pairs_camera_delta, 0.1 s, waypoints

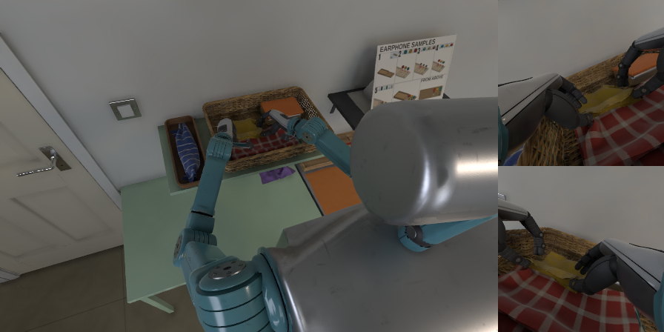R 49 -143 959, -61 36 70, -29 -93 22, 23, tips 15 28 125, 21 66 126, 4 65 125. L -55 -116 932, 25 16 96, 29 93 -23, 23, tips 15 -28 124, 21 -66 125, 4 -66 125. Base. Camera 1095, 6 -58 -81

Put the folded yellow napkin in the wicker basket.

R: position x=+7 y=+4 z=-6 rotation rx=-1.0 ry=-0.1 rz=+0.0 grip=+1 thumb thumb_x=+0 thumb_y=-1 thumb_z=+0 index index_x=+0 index_y=-1 index_z=+0 middle middle_x=+0 middle_y=+0 middle_z=+0 | L: position x=+1 y=+5 z=-8 rotation rx=-1.2 ry=-0.7 rz=-0.1 grip=+1 thumb thumb_x=+0 thumb_y=+1 thumb_z=+0 index index_x=+0 index_y=+0 index_z=+0 middle middle_x=+0 middle_y=+1 middle_z=+0 | base forward=+0 left=+1 turn_left=+0.0
